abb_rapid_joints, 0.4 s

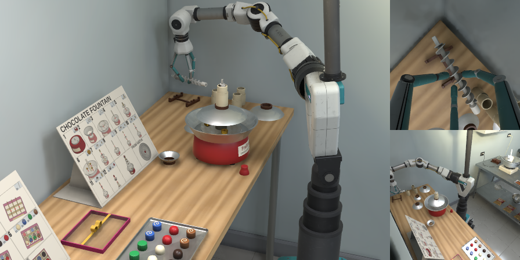R joints -37 121 17 53 -65 83 -17, 528 -686 110, -11 -16 -98, -99 10 9, 30, tips 0 -21 198, 21 12 200, -18 8 198. Torso joints 270. Base. Camera 433 1981 1078, 2 -91 -42, -100 -2 0
MoveAbsJ [-37.0,121.1,17.2,52.8,-65.2,83.4,-17.0], vmax, fine, tool0;
g_MoveTo 30.2;
Set_thumb [0.0,-20.9,198.2];
Set_index [21.2,12.2,199.6];
Set_middle [-17.5,7.8,198.4];
Set_torso [270.1];
Set_base [0.0,0.0,0.0];

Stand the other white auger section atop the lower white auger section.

MoveAbsJ [-25.5,118.6,15.9,76.0,-71.6,84.4,1.5], vmax, fine, tool0;
g_MoveTo 15.2;
Set_thumb [0.0,-16.6,197.2];
Set_index [10.1,5.2,196.4];
Set_middle [-10.5,8.8,196.4];
Set_torso [270.9];
Set_base [0.0,-0.1,0.0];
